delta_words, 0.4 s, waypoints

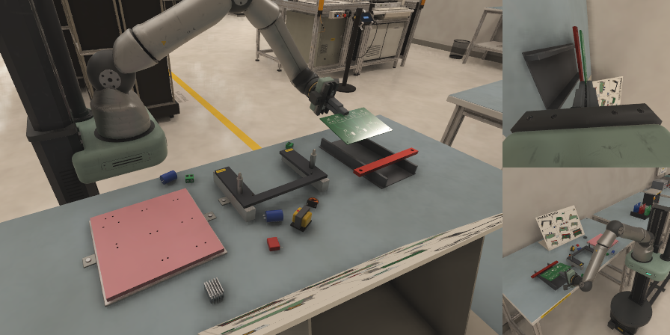R 285 358 821, 48 22 -85, 11 -98 -19, 2. Base. Camera 460, 1 56 83, 100 -2 0

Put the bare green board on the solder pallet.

R up 54 near 1 tipaway 0 close 1
